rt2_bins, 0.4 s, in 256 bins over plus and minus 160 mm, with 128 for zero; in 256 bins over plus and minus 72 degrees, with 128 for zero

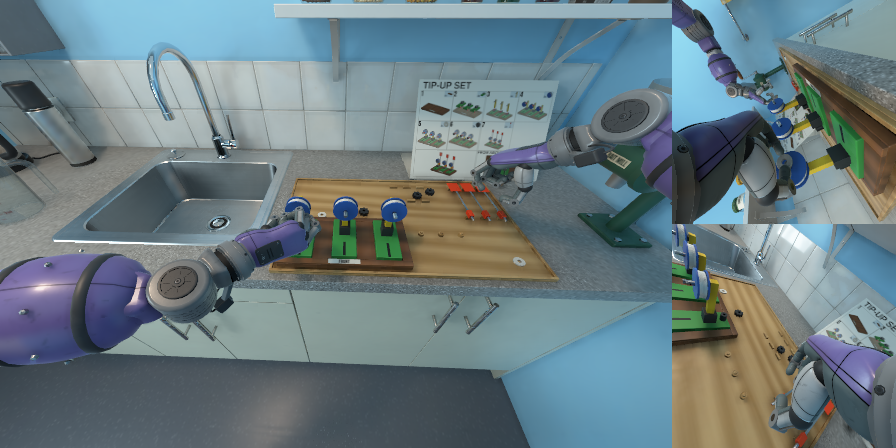R 579 -329 118, 0 0 -100, 82 57 0, 20, tips 17 23 106, 17 72 108, 6 44 74, -10 40 66. L 496 95 124, 99 -3 -12, 2 100 -9, 9, tips 17 -30 107, 18 -63 109, 6 -44 67, -10 -42 59. Base. Head 2 44. Camera 163 3 423, 72 3 -69, 4 -100 0

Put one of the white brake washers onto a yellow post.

0 128 128 128 128 128 128 200 128 128 128 128 128 128 128 128 128 128 128 128 129 126 129 127 126 130 242 128 128 128 128 128 128 128 128 128 128 128 128 128 128 128 128 128
